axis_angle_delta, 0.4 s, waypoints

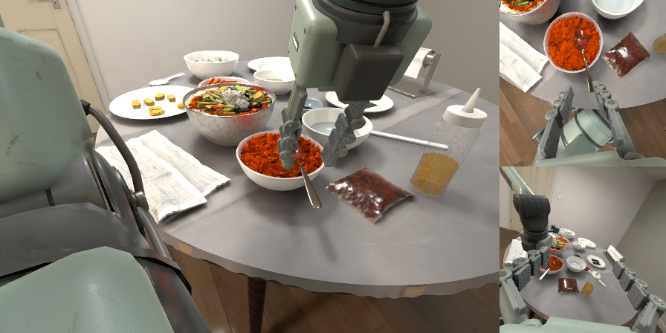R 389 16 333, 38 92 -7, 92 -36 15, 116. L 334 230 141, 18 28 -94, 84 -54 0, 40. Camera 121 70 303, 49 65 -58, 80 -60 0

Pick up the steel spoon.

right position: 0.0 0.0 0.0; rotation: 0.46 -0.06 0.89 0.2
left position: 0.6 -2.5 -1.6; rotation: -0.75 0.40 0.52 2.5
